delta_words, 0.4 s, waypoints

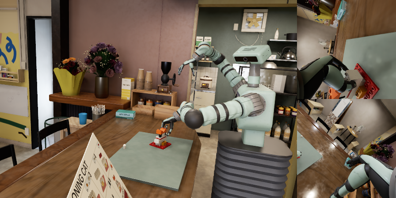R 265 106 1495, 0 100 0, -95 0 30, 81, tips 13 -10 103, 18 89 104, 3 90 105. L 126 453 1266, -26 88 -39, 83 0 -55, 18, tips 13 -18 104, 14 -59 105, 5 -38 53. Base. Camera 526, 1 19 98, 100 -6 0

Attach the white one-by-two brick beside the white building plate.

R near 1 L right 7 up 23 away 10 tipaway 0 open 10t500507500i499493500m500501503 B500500500
